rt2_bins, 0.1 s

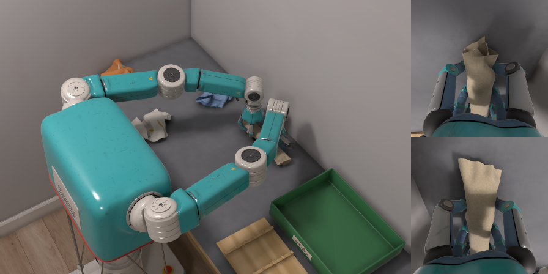R 620 -85 23, 4 2 -100, -74 67 -2, 37, tips 0 -27 123, 23 0 123, 0 24 124, -27 0 123. L 614 28 26, 5 -1 -100, 67 74 3, 35, tips 0 27 123, 22 0 123, 0 -21 123, -27 0 123. Base. Camera -270 -937 1484, 37 53 -76, 83 -55 2

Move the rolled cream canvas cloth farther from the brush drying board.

0 126 128 127 128 128 128 209 128 127 128 131 128 129 128 131 130 126 128 129 126 128 127 129 129 128 215 128 128 128 129 128 128 128 127 128 127 128 128 128 128 128
